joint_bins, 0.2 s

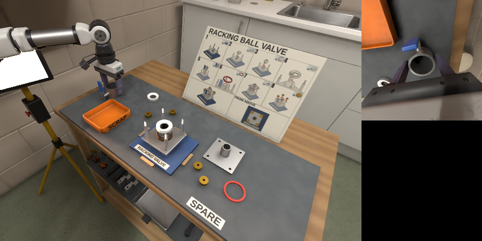R joints -63 93 87 106 86 93 139, 721 84 43, 0 0 -100, 3 100 0, 67. Torso joints 509. Camera 263 -472 504, 65 33 -69, 49 -87 5

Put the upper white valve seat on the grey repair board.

129 133 122 127 122 133 127 155 128
